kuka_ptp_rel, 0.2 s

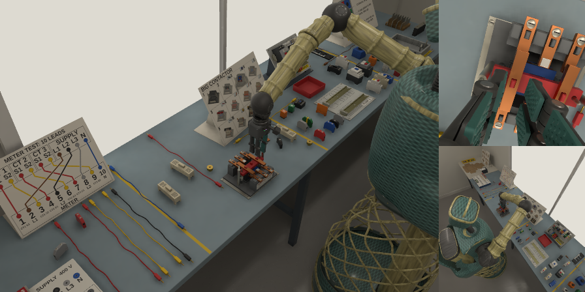R joints 116 -12 69 94 -63 -64 94, 524 363 141, 1 0 -100, -1 100 0, 23. Torso joints 630. Base. Camera -259 1376 1298, 52 -53 -67, -71 -70 0

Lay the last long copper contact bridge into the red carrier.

PTP_REL {A1 1.05, A2 2.09, A3 0.71, A4 1.13, A5 0.51, A6 -0.92, A7 -0.58}
GRIP(62.8)
